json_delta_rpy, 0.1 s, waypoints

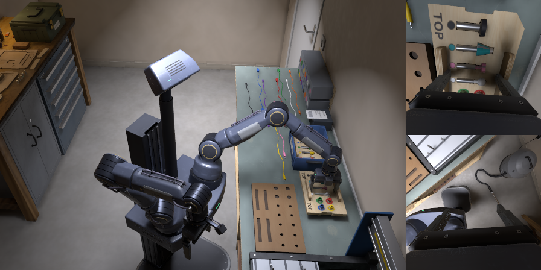R 312 -317 358, 0 0 -100, 0 -100 0, 110. L 565 392 63, 0 0 -100, 88 47 0, 105. Base. Camera 686 -892 1426, -39 64 -66, 85 52 0

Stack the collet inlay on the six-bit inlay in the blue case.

{"right": {"position": {"x": 0.3, "y": -0.3, "z": -0.4}, "rotation": {"roll": 0.0, "pitch": -0.1, "yaw": 0.0}}, "left": {"position": {"x": -1.7, "y": 3.3, "z": 38.3}, "rotation": {"roll": 0.0, "pitch": -0.2, "yaw": 0.0}, "grip": 0.99}}
